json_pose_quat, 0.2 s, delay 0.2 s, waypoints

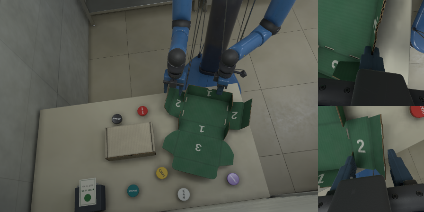R 477 -177 143, 21 -4 -98, 4 -100 5, 61. L 391 51 60, 29 0 -96, -96 1 -29, 3. Base. Camera 975 -56 1159, -37 -15 -92, -24 97 -7
{"right": {"position": [0.477, -0.177, 0.143], "rotation": [0.020, 0.994, 0.023, 0.107], "gripper": 0.061}, "left": {"position": [0.391, 0.051, 0.060], "rotation": [0.108, -0.695, 0.704, -0.103], "gripper": 0.003}, "base": [0.000, 0.000, 0.000]}

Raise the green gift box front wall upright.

{"right": {"position": [0.505, -0.164, 0.143], "rotation": [0.025, 0.982, 0.159, 0.101], "gripper": 0.094}, "left": {"position": [0.399, 0.051, 0.061], "rotation": [0.045, -0.704, 0.707, -0.046], "gripper": 0.000}, "base": [0.001, 0.000, 0.000]}
